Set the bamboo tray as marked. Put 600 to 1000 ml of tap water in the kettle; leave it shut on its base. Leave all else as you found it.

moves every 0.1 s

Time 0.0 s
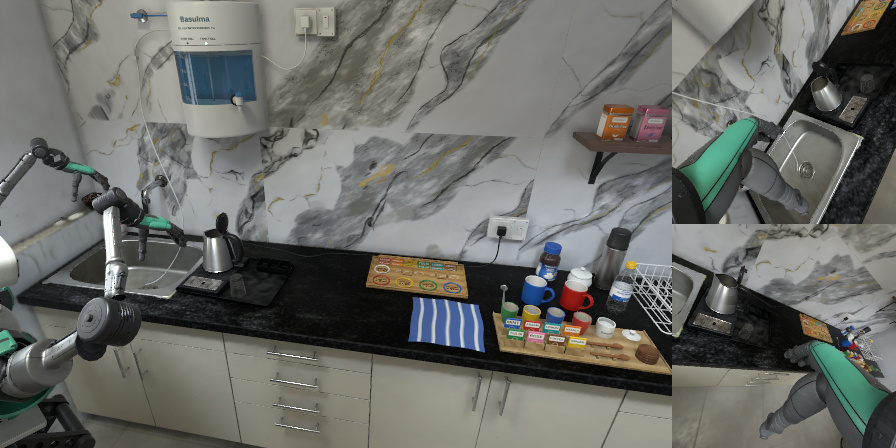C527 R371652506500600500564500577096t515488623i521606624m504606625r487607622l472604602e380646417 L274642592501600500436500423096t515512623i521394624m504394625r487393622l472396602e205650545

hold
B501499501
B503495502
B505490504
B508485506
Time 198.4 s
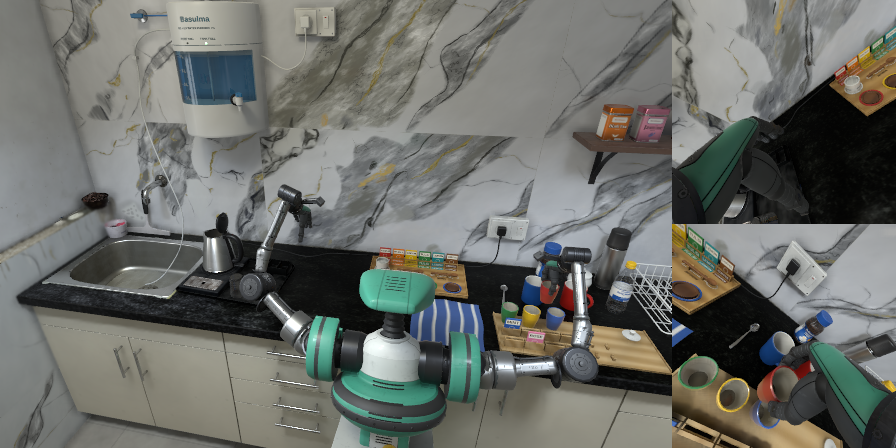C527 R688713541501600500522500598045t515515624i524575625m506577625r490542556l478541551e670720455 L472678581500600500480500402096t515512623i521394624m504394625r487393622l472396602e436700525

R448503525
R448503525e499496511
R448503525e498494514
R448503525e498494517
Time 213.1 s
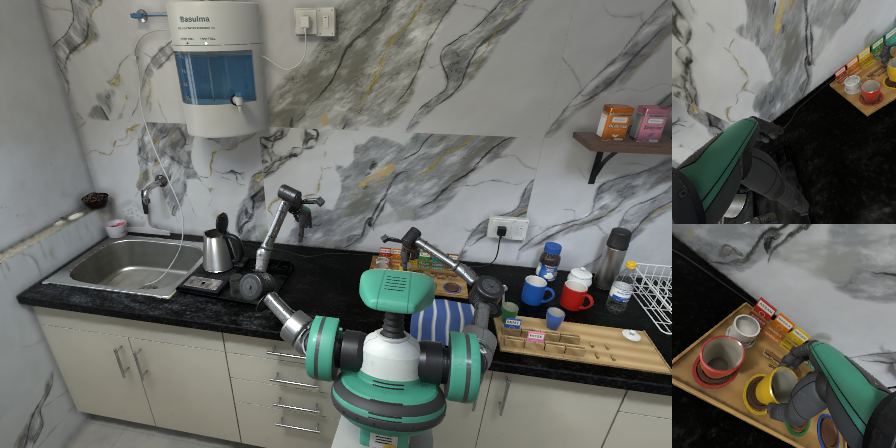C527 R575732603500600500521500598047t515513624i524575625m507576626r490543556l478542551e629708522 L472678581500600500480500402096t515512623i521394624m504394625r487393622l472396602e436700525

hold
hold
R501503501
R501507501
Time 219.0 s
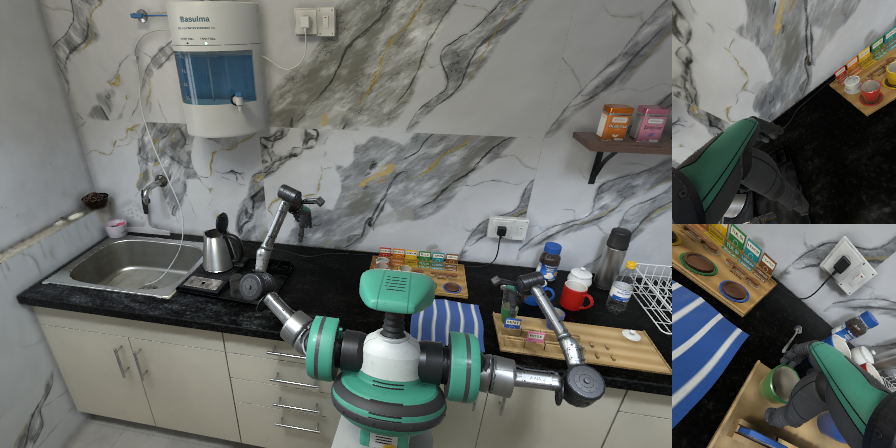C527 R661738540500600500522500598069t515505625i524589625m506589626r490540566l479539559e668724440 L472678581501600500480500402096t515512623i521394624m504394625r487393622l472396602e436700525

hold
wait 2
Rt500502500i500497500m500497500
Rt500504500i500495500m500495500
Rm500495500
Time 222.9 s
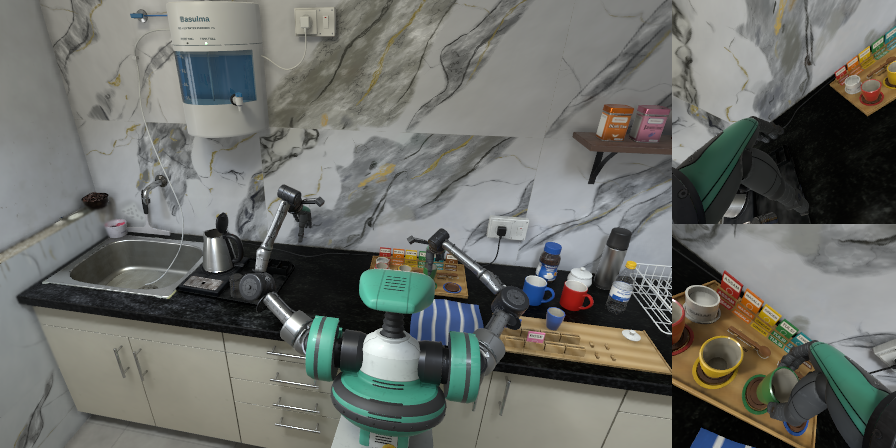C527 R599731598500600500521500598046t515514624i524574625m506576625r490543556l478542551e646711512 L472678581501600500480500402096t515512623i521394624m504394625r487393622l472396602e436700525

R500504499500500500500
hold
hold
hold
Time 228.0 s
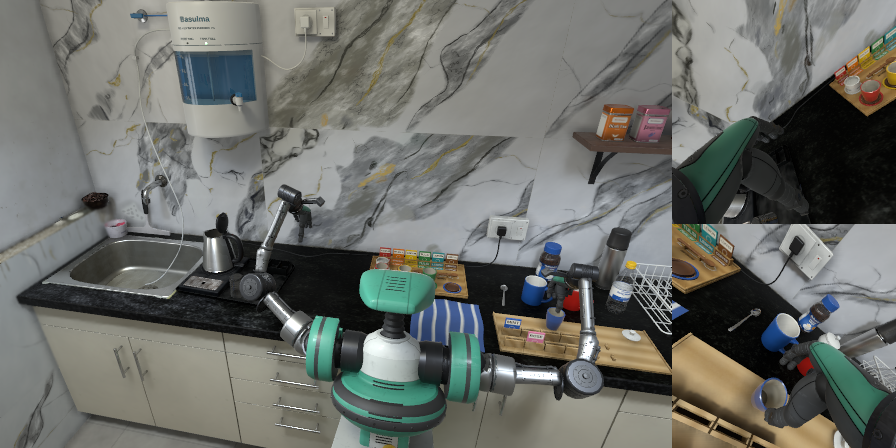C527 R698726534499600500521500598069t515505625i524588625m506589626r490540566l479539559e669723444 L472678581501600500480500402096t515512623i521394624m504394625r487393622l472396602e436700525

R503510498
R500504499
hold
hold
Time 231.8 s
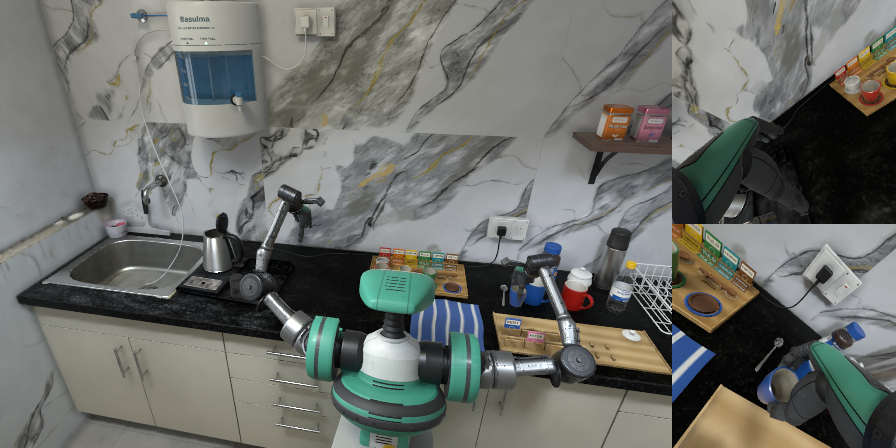C527 R670728556500600500521500598046t515514624i524575625m506576625r490542557l478541551e670721457 L472678581500600500480500402096t515512623i521394624m504394625r487393622l472396602e436700525

R454499536e499492536
R455498536r500501499e496490536
R455498536
R455498535
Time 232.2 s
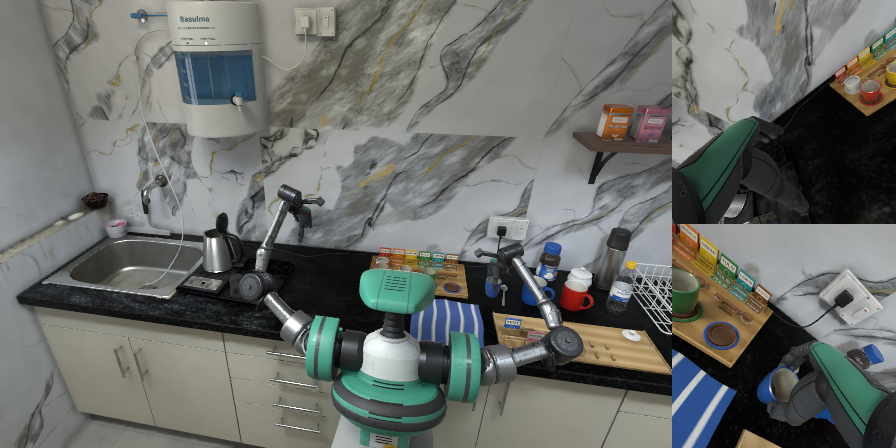C527 R652727571500600500521500598046t515514624i524575625m506576625r490542556l478542551e669718472 L472678581501600500480500402096t515512623i521394624m504394625r487393622l472396602e436700525

R455499535
R455498536
R454499536e482490541
R456499534
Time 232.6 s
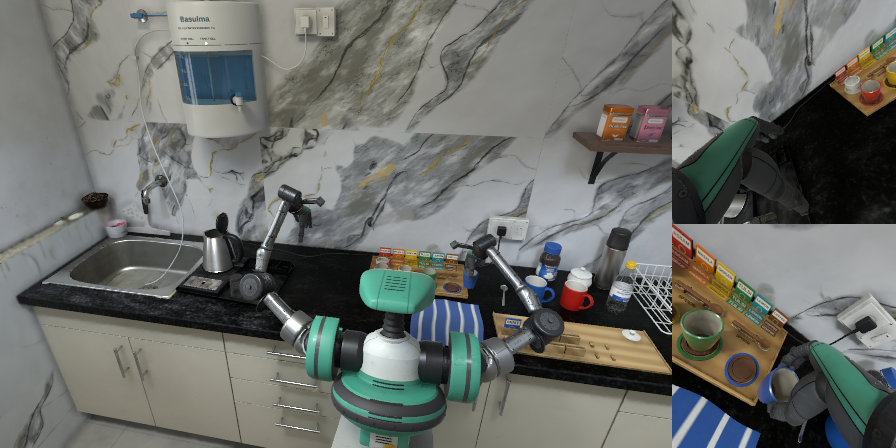C527 R634727585500600500521500598046t515514624i524575625m506576625r490543556l478542551e663715489 L472678581500600500480500402096t515512623i521394624m504394625r487393622l472396602e436700525

R460501530
R470506523
R484512513
R495512505
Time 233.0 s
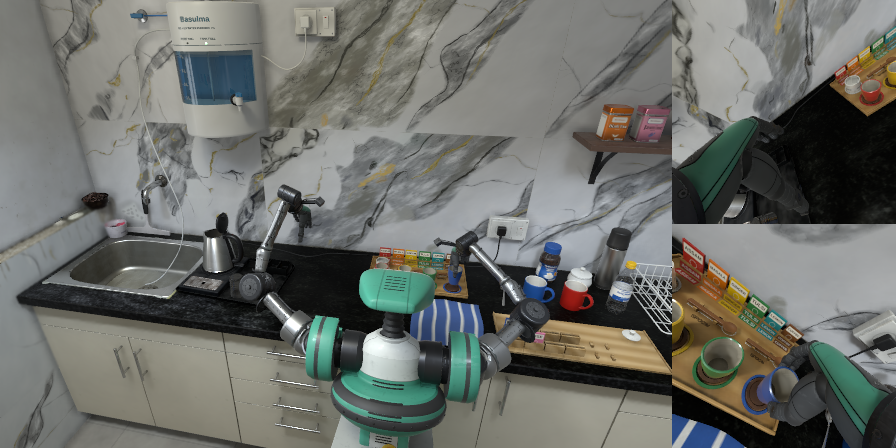C527 R623730593500600500521500598046t515514624i524575625m506576625r490543556l478542551e657714499 L472678581501600500480500402096t515512623i521394624m504394625r487393622l472396602e436700525

R499506500
hold
hold
hold
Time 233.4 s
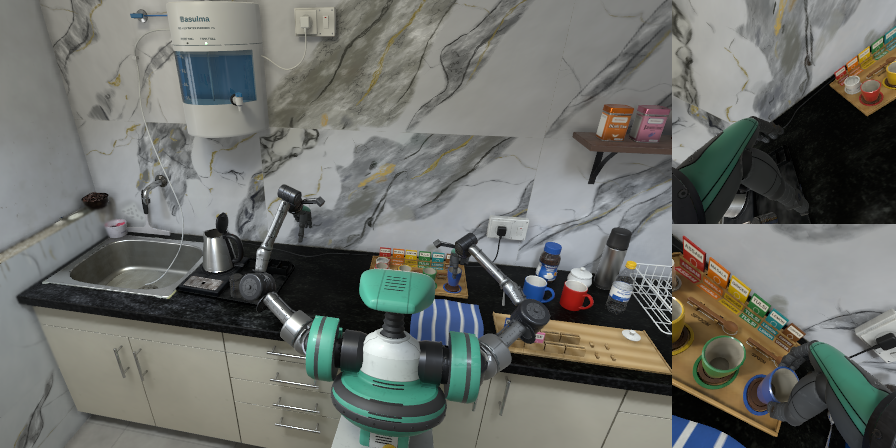C527 R623731593500600500521500598046t515514624i524575625m506576625r490543556l478542551e657715499 L472678581501600500480500402096t515512623i521394624m504394625r487393622l472396602e436700525

R500504499
R501509499
R501511499
R500509499
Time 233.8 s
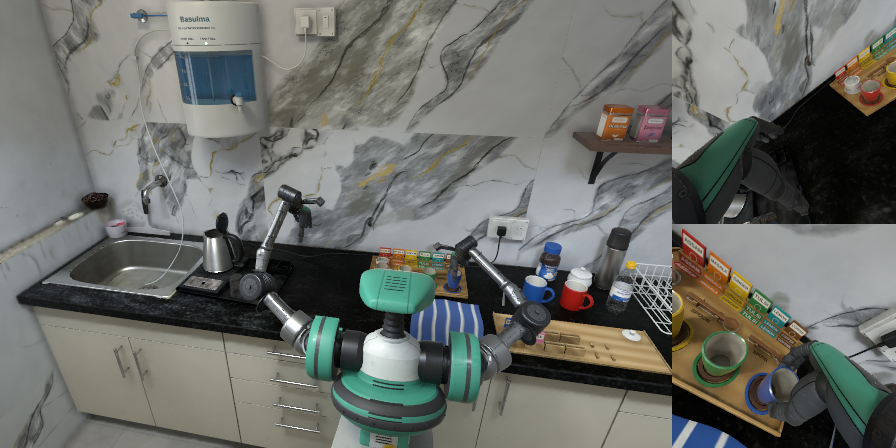C527 R623735593500600500521500598046t515514624i524575625m506576625r490543556l478542551e658716499 L472678581501600500480500402096t515512623i521394624m504394625r487393622l472396602e436700525

R500505500
hold
hold
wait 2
Rt499513498m500494499
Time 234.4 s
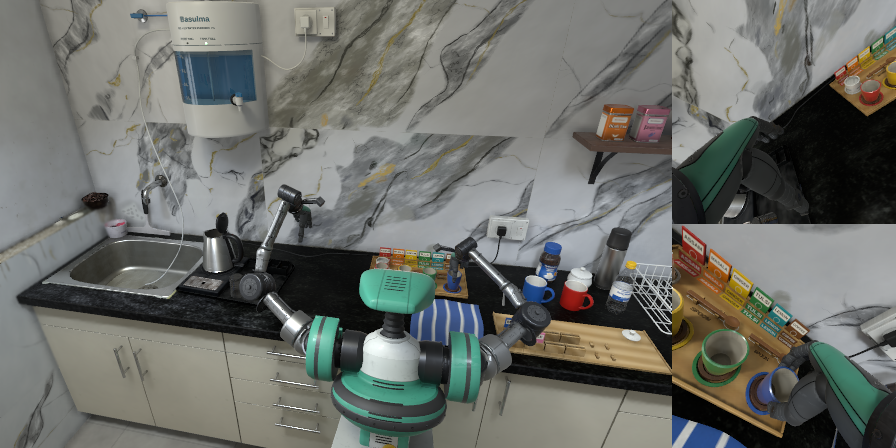C527 R623736593500600500521500598046t515514624i524575625m506576625r490543556l478542551e658717498 L472678581501600500480500402096t515512623i521394624m504394625r487393622l472396602e436700525

R499500499
hold
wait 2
Rt500506500i500497500m500496500
Rt501500500i500500501m500499500
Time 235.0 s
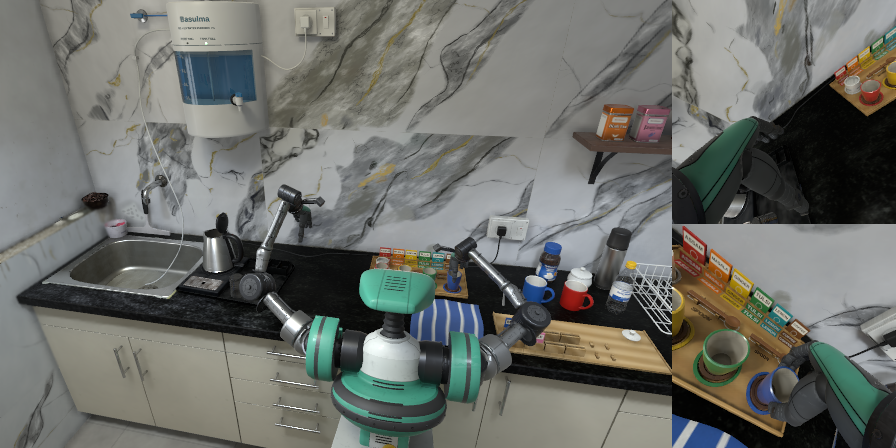C527 R623736593500600500521500598047t514514624i524576626m506577626r490543556l478542551e658717498 L472678581501600500480500402096t515512623i521394624m504394625r487393622l472396602e436700525

Rt500499500i500501500m500501500
Rt500499500i500501500m500502500
Rt500498500i500502500m500502500
R500500500t500497500i500503500m500503500
Rt500493500i500510500m500508500r500500503l500500502
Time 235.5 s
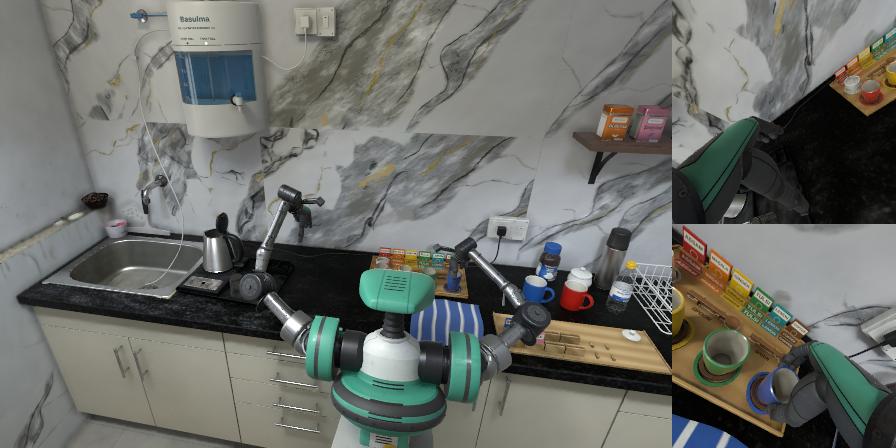C527 R623736593500600500521500598053t515511624i524578626m506580626r490543556l478542551e658717498 L472678581501600500480500402096t515512623i521394624m504394625r487393622l472396602e436700525

Rt500493500i500510499m500509499r500499504l500499503
Rr500497504l501498506
Rr500499505
Rr500499504l500500503
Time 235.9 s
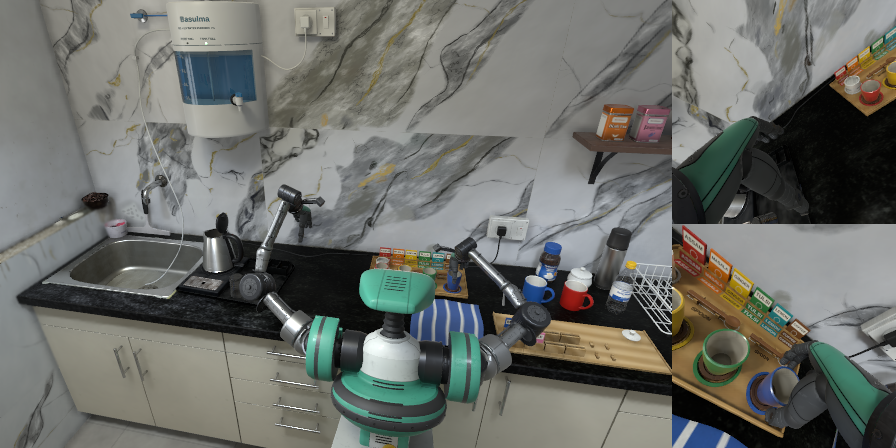C527 R623736593500600500521500598068t514505624i524588625m506589625r490540561l479540556e658717498 L472678581501600500480500402096t515512623i521394624m504394625r487393622l472396602e436700525

Rr500500504l500500502
R500494499r500500502l500500502
R500484499r500500502
R500476500e496488503
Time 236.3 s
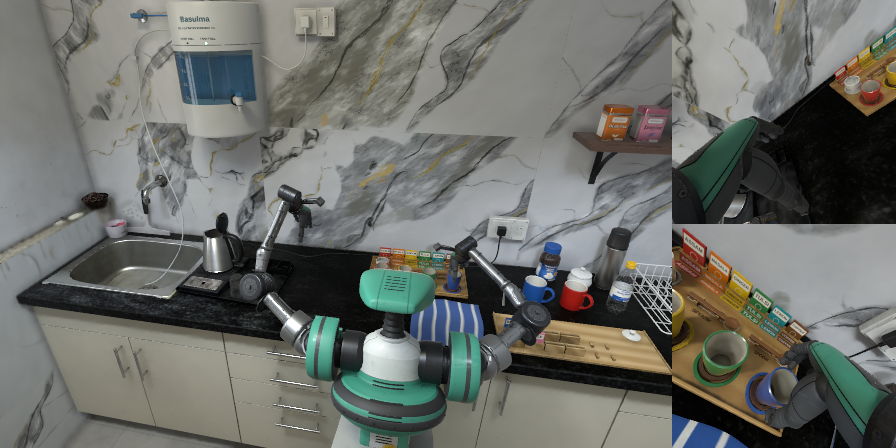C527 R623733593500600500521500598069t514504624i524588625m506589625r490540565l478540559e658716499 L472678581501600500480500402096t515512623i521394624m504394625r487393622l472396602e436700525

R500474500l500499501
R500480500
hold
hold
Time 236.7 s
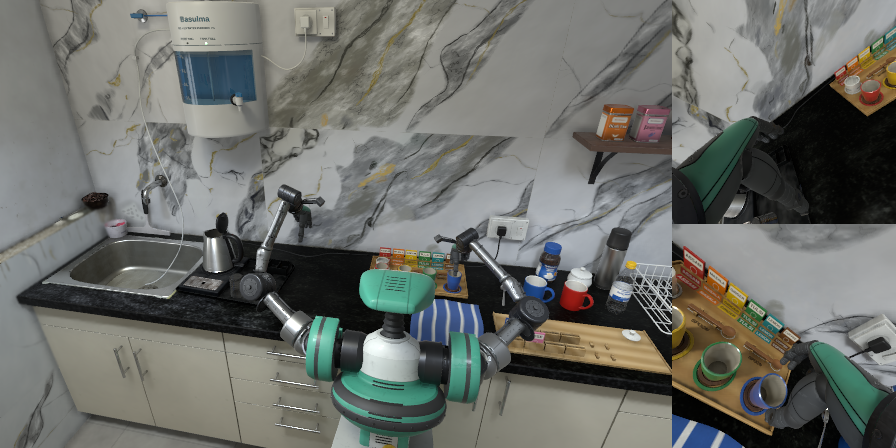C527 R623726593500600500521500598069t514504624i524588625m506589625r490540566l478539560e656712500 L472678581501600500480500402096t515512623i521394624m504394625r487393622l472396602e436700526

R501500499
hold
hold
hold
R504494498500501500500t501506500i500493500m500494500
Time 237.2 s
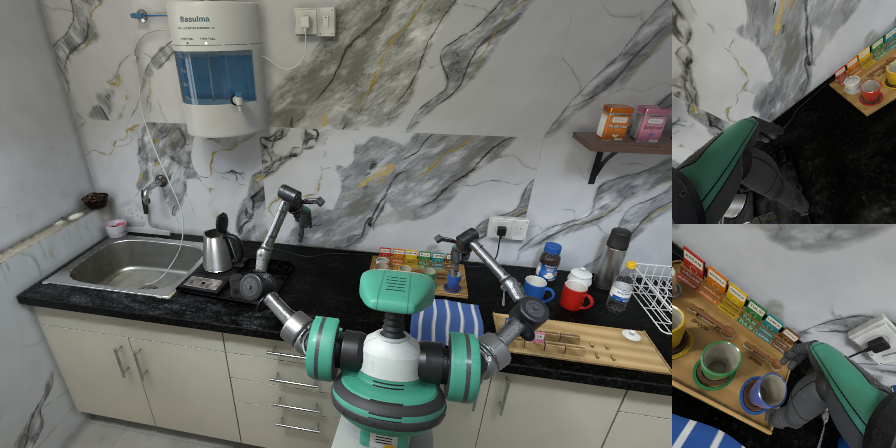C527 R623726593500600500521500598069t514504624i524588625m506589625r490540566l478539560e656712500 L472678581501600500480500402096t515512623i521394624m504394625r487393622l472396602e436700526

R510489495500502500500t501512500i500487500m500489500
R524490487501504500500t500512500i500487500m500488500
R538496479501507499500t500511500i500488500m500488500
R548500473501509499500t500510500i500496500m500489500
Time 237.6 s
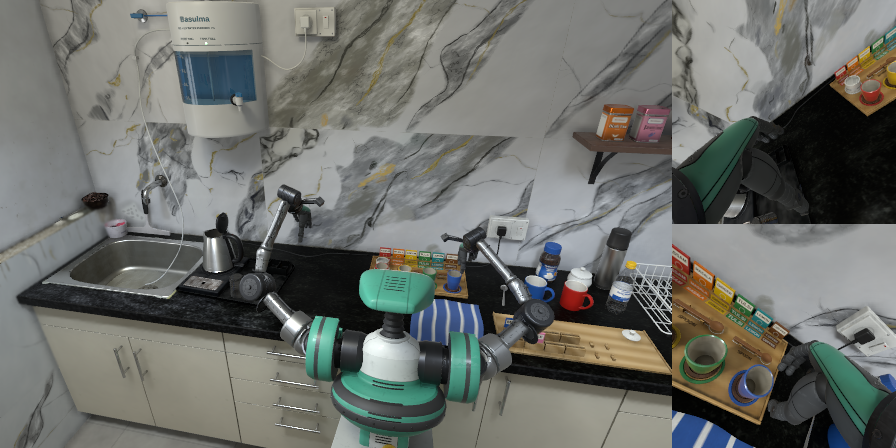C527 R632723589501600501526499596042t515517624i524573625m506575625r490540566l478539560e659713495 L472678581501600500480500402096t515512623i521394624m504394625r487393622l472396602e436701526

R551501472501509499500t500508500i500496500m500495500e518504466
R552501472501509499500t500503500i500497500m500497500
R552500471501509499500t500499500i499500500
R552501471501510499500t500504499i499498500m500496499r500500499l501500499
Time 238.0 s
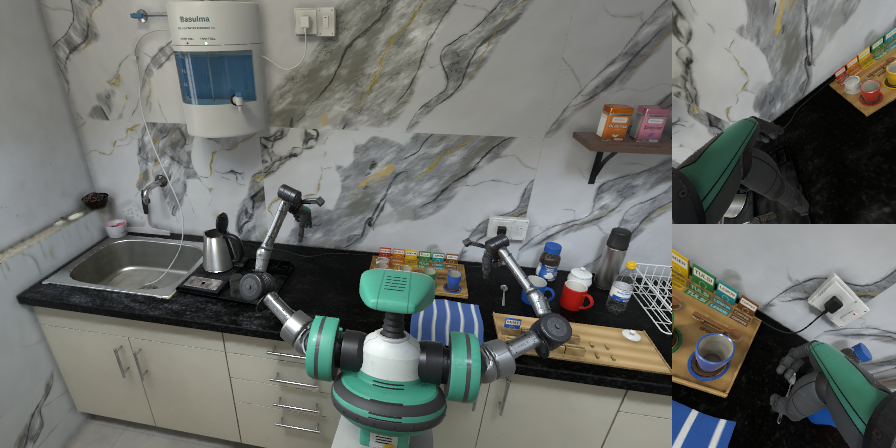C527 R652723577502600503538497592031t515523624i524569625m506569625r490540566l478539560e666715481 L472678581501600500480500402096t515512623i521394624m504394625r487393622l472396602e436700525

R552501472501510499500t500502500i500499500m500499500r500500501l501500500
R552501472501509499500t500503500m500499500r500501500l500500499
R552501472501509499500t500500501m500501500r500500501l500501500
R552500472501509498500m500501500
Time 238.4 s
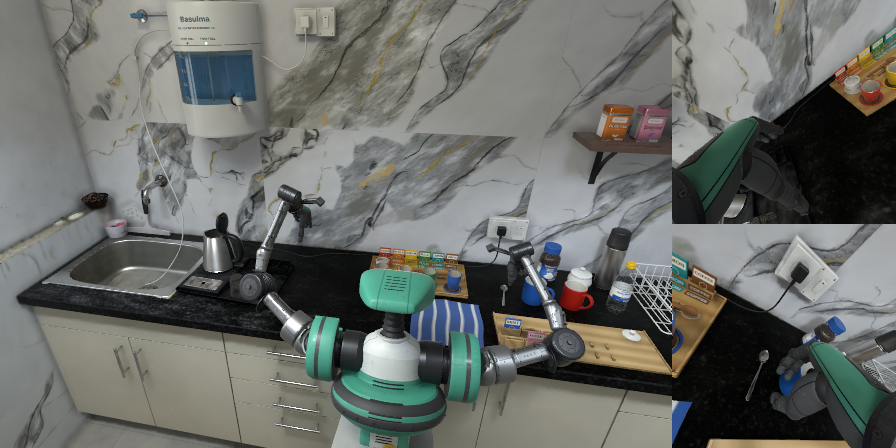C527 R673724566503600504550495587027t515526624i524569625m506567625r490540566l479539559e669718469 L472678581501600500480500402096t515512623i521394624m504394625r487393622l472396602e436700525

R551500472501510498500t500499500
R551501472501510498500
R552501471501510499500l500499500
R552501471502509499500
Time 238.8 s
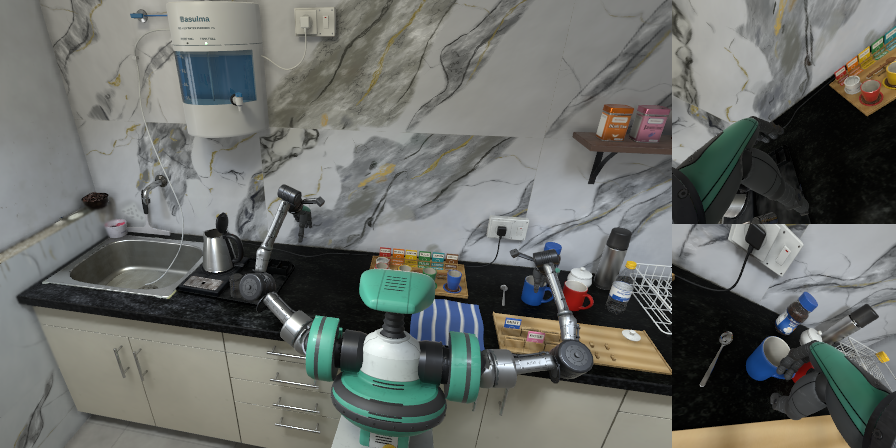C527 R694724555506600505561492579028t515525625i524569625m506568625r490540567l479539560e670720459 L472678581501600500480500402096t515512623i521394624m504394625r487393622l472396602e436700525

R552501472502509499500
R551501472501509498500
R551500472501510498500
R552500472501510498500
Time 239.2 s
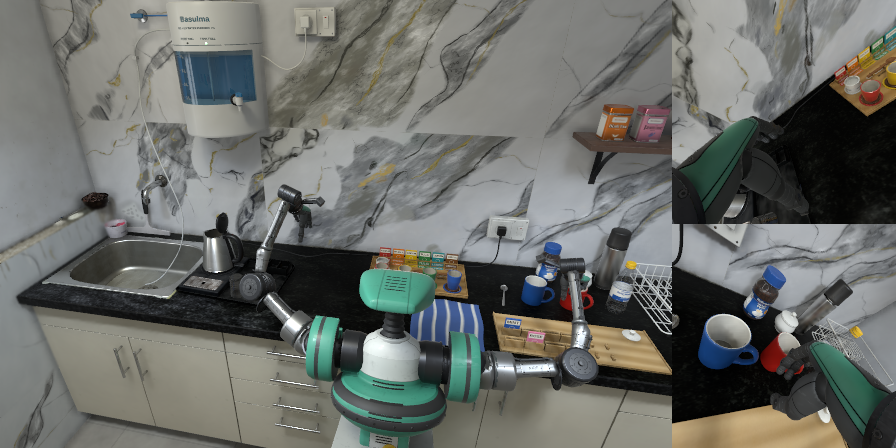C527 R715725544508599506570490571028t515525624i524569625m506568625r490540567l479539560e670722453 L472678581501600500480500402096t515512623i521394624m504394625r487393622l472396602e436700525

R552501472501510499500
R552501472501509499500
R551501472502509498500
R551500472502510498500
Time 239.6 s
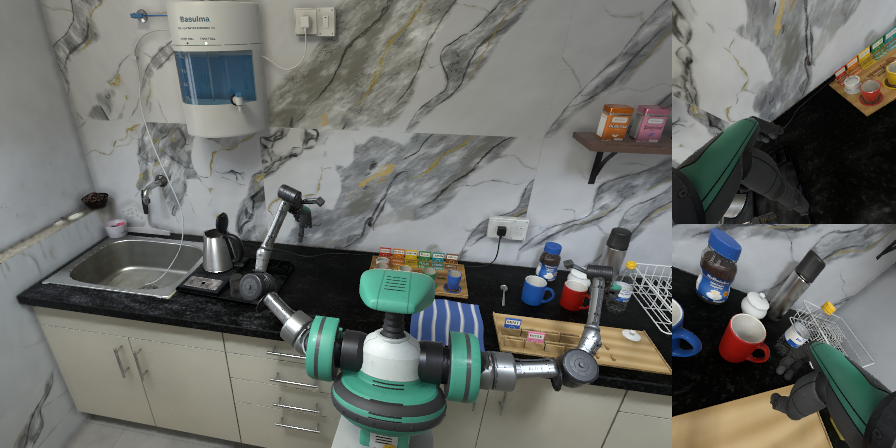C527 R736725533510599507579488561028t515525624i524569625m506568625r490540567l479539560e670721453 L472678581501600500480500402096t515512623i521394624m504394625r487393622l472396602e436700525

R551501472501510498500
R550505473501509498500
R546511475501508498500
R535520481501507498500
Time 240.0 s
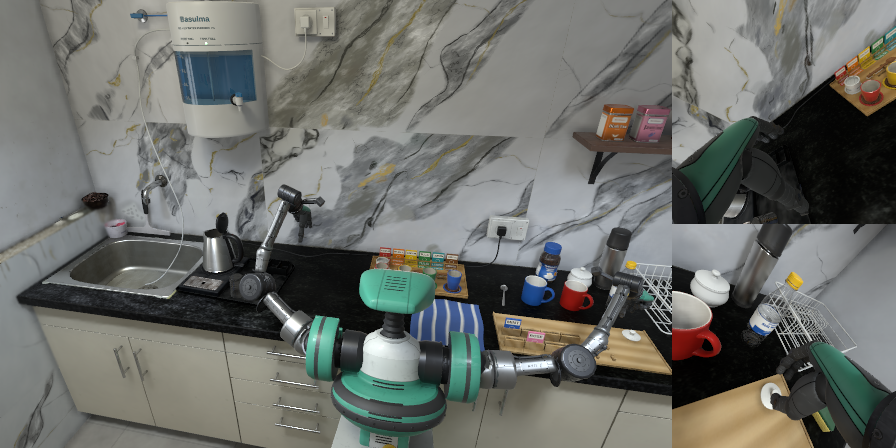C527 R755728522512599508585486550028t515525624i524569625m506568625r490540567l479539560e670720458 L472678581501600500480500402096t515512623i521394624m504394625r487393622l472396602e436700525

R523527488501505498500
R511528494
R505523497
R501513500500500500500
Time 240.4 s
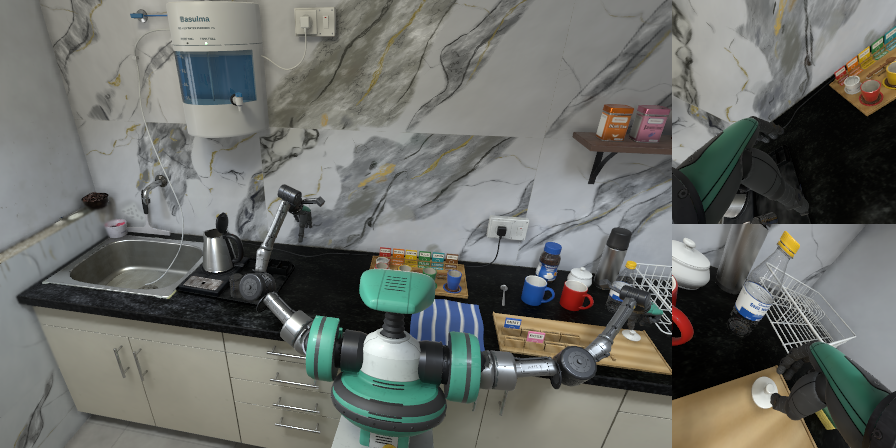C527 R762738518514599508587484546028t515525624i524569625m506568625r490540567l479539560e670722455 L472678581501600500480500402096t515512623i521394624m504394625r487393622l472396602e436700525

hold
hold
hold
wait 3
R499499500
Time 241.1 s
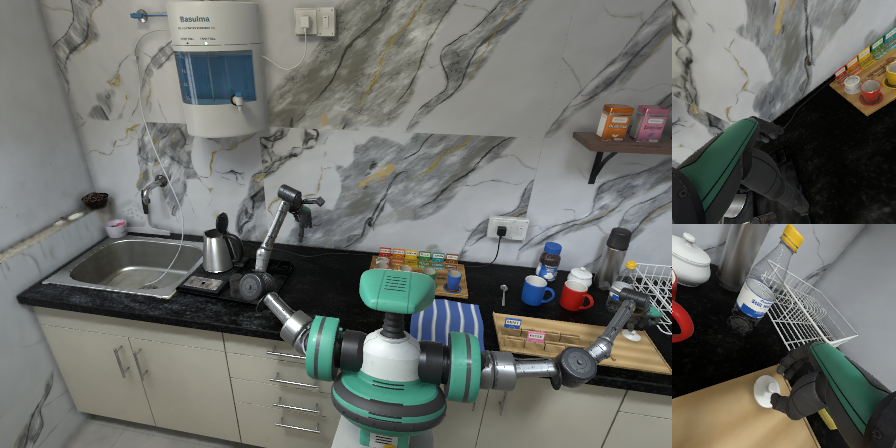C527 R762739518514599508587484546028t515525624i524569625m506568625r490540567l479539560e670722455 L472678581501600500480500402096t515512623i521394624m504394625r487393622l472396602e436700525

hold
R500499500
hold
hold
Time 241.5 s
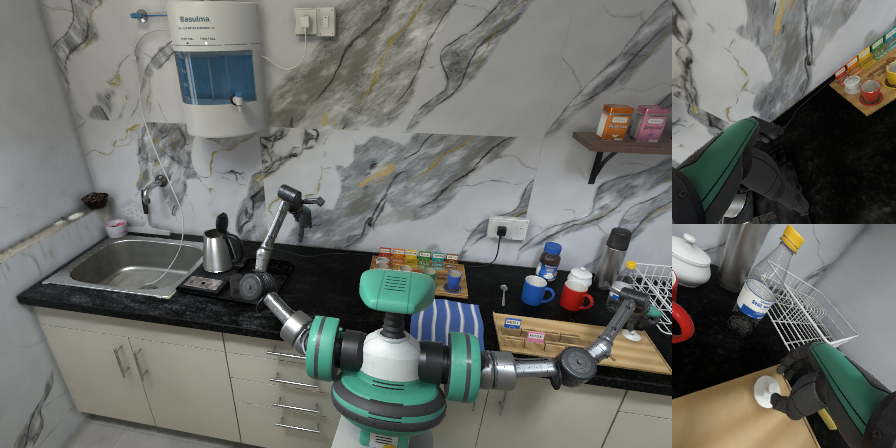C527 R762739519514599508587484546028t515525624i524569625m506568625r490540567l479539560e670722455 L472678581501600500480500402096t515512623i521394624m504394625r487393622l472396602e436700525

R499506501
R499512502
R499516502
R500515500
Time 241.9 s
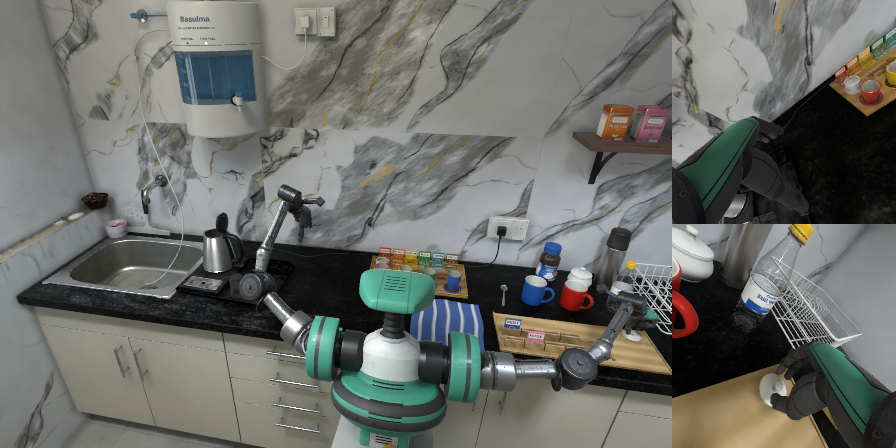C527 R761744519514599508587484546028t515525624i524569625m506568625r490540567l479539560e670723454 L472678581501600500480500402096t515512623i521394624m504394625r487393622l472396602e436700525

R500509499
hold
R500500500
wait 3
Rt500503500i500498500m500498500
Rt500505500i500496500m500496500
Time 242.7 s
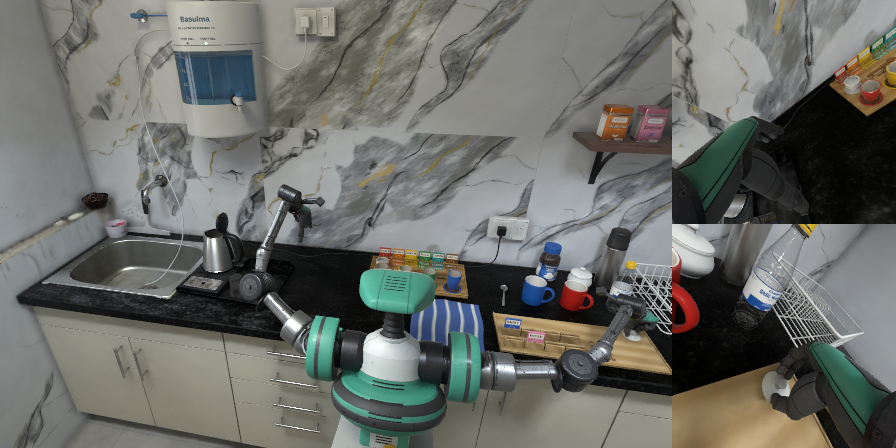C527 R762746519514599508587484546027t515526624i524568625m506568625r490540567l479539560e670723453 L472678581501600500480500402096t515512623i521394624m504394625r487393622l472396602e436700525

Rt500505500i500496500
Rt500505500i500496500m500496500
Rt500504500i500496500m500496500
Rt500504500i500496500m500496500
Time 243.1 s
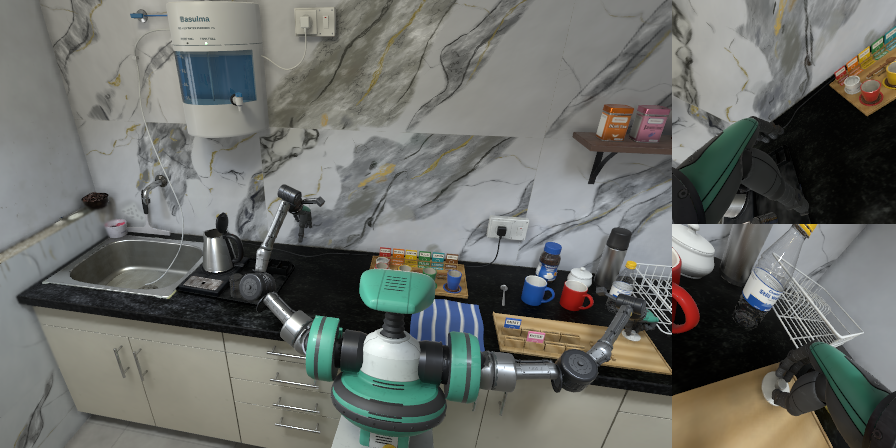C527 R762746519514599508587484546015t515532625i524563625m506563625r490540567l479539560e670723453 L472678581501600500480500402096t515512623i521394624m504394625r487393622l472396602e436700525

Rt500505500i500496500m500496500
Rt499500500i500496500m500501500
Ri500496500
Ri500495500
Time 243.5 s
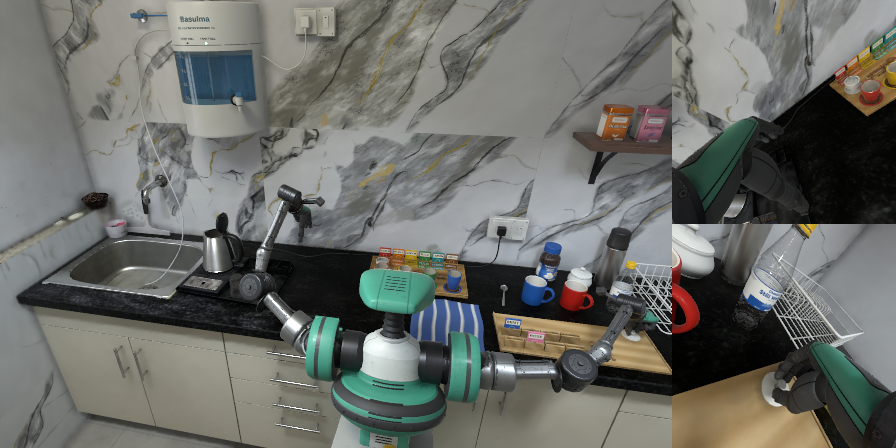C527 R762745519514599508587484546012t515533625i524558625m506562625r490540567l479539560e670723453 L472678581501600500480500402096t515512623i521394624m504394625r487393622l472396602e436700525

Ri500495500
Rt500504499i499499500m500499500r500500499
Rt501509498i499499499m500497499r500500498l500501498
Rt501507498m500498499r500500497l501500497
